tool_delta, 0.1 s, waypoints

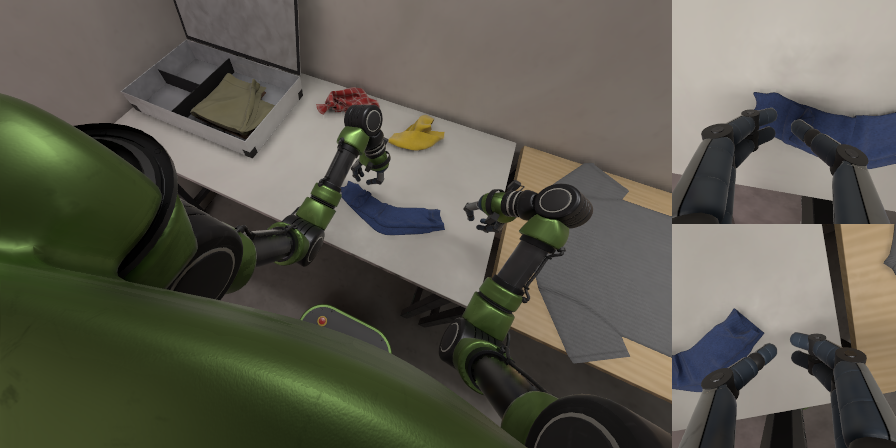R 407 654 322, 8 98 16, 81 3 -59, 14, tips 0 -16 146, 12 15 146, -12 15 146. L 96 699 501, -14 98 11, 83 17 -53, 16, tips 0 17 145, 12 -16 147, -12 -16 146. Base. Head 26 64. Camera 782, 0 90 43, 100 0 0

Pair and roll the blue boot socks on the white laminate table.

R500500500500498500499t500500500i500500500m500500500 L502496501496500499500i500500500m500500500 B499500500
